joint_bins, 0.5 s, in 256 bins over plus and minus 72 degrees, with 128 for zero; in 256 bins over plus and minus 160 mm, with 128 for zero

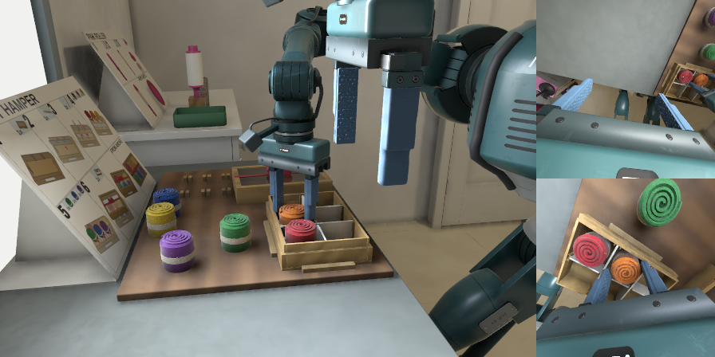R joints 108 31 -108 110 -78 76 -150, 410 -93 68, 0 1 -100, 70 -71 -1, 54. L joints 124 46 -95 105 118 -103 60, 399 197 254, 0 0 -100, 0 -100 0, 110. Torso joints 245. Base. Camera 527 539 357, -11 -93 -34, -99 13 -3

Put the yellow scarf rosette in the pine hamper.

132 128 131 128 132 132 129 138 128 128 128 128 128 128 128 255 128 128 128 128
